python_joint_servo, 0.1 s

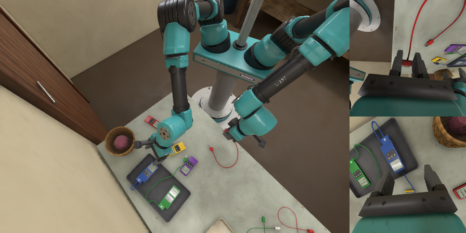R joints -13 59 85 -77 40 106, 819 -107 69, 46 -26 -85, -54 -84 -4, 72. L joints -10 38 112 -6 29 87, 580 147 85, 4 -30 -95, 95 -29 13, 25. Camera 913 72 805, -37 -23 -90, -48 88 -3
right.servo_j([-0.227, 1.031, 1.490, -1.343, 0.692, 1.849])
right.gripper.move(0.072)
left.servo_j([-0.173, 0.659, 1.952, -0.113, 0.498, 1.519])
left.gripper.move(0.025)

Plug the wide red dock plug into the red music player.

right.servo_j([-0.236, 1.010, 1.526, -1.273, 0.756, 1.951])
left.servo_j([-0.139, 0.639, 1.861, 0.204, 0.587, 1.194])
left.gripper.move(0.015)
